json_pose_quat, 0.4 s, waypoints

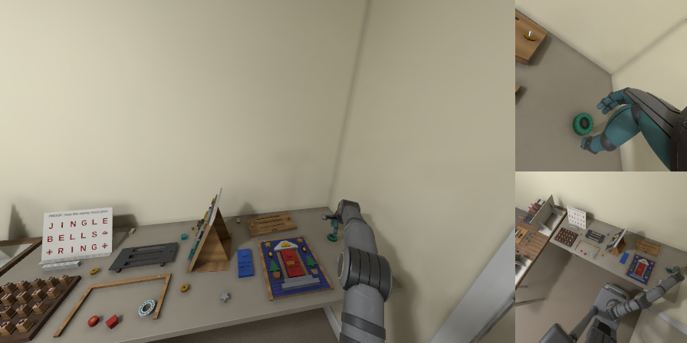R 602 -322 72, -1 1 -100, 88 -48 -1, 54, tips 12 6 104, 20 73 105, 5 73 105. Base. Camera 31 142 643, 91 -15 -39, -17 -99 0
{"arm": {"position": [0.602, -0.322, 0.072], "rotation": [0.005, -0.859, -0.512, 0.002], "gripper": 0.054, "thumb": [0.012, 0.006, 0.104], "index": [0.020, 0.073, 0.105], "middle": [0.005, 0.073, 0.105]}, "base": [0.000, 0.000, 0.000]}

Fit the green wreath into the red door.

{"arm": {"position": [0.610, -0.340, 0.055], "rotation": [0.001, -0.867, -0.499, 0.000], "index": [0.020, 0.072, 0.105]}}
